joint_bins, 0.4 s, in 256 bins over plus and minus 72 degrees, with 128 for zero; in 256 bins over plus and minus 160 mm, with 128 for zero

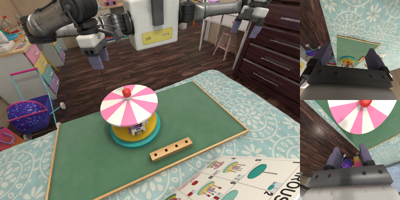R joints 119 70 -98 114 107 -103 163, 423 -371 323, 0 0 -100, 89 -46 0, 50. L joints 86 69 -64 118 108 -99 -35, 419 321 290, 1 -24 -97, 100 4 0, 94. Torso joints 166. Base. Camera 926 -345 542, -70 20 -68, 36 93 -9

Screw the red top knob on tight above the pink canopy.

128 131 128 131 128 128 128 135 128 128 128 128 128 128 128 255 128 128 128 128
